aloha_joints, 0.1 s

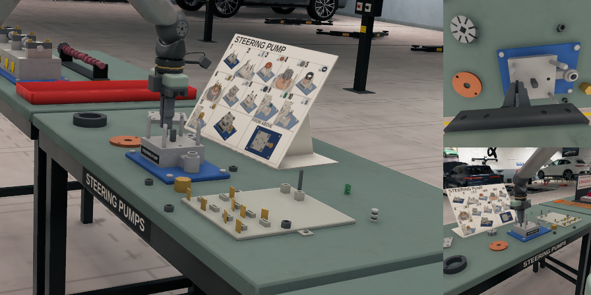R joints -3 31 6 99 -4 51 12, 561 72 82, 0 0 -100, -2 -100 0, 6. Torso joints 517. Base. Camera -196 -1389 460, 51 82 -25, 86 -51 7
[-0.052, 0.539, 0.112, 1.729, -0.069, 0.882, 0.212, 0.05, 0.517, 0.000, 0.000, 0.000]

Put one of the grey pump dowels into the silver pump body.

[-0.052, 0.553, 0.111, 1.734, -0.070, 0.863, 0.212, 0.00, 0.516, 0.000, 0.000, 0.000]
